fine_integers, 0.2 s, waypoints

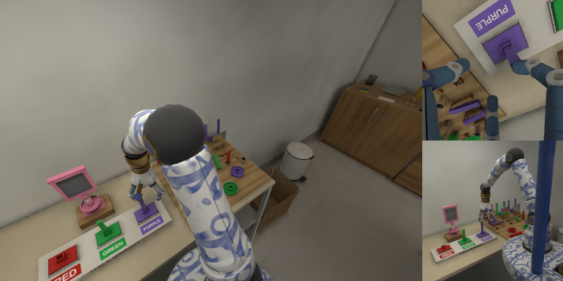R 485 57 995, 1 4 -100, 87 49 3, 65, tips 0 -42 146, 33 18 144, -36 21 146. Base. Camera 6 101 1618, 62 -45 -64, -59 -81 0
48528,5672,99474,-15770,-27090,-593,6497,0,-4227,14629,3272,1824,14412,-3621,2071,14626,0,0,0

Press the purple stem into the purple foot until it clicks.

48513,5372,98903,-15853,-27158,-2,7579,0,-4237,14626,4534,2796,15043,-3650,2086,14615,2,-20,-2
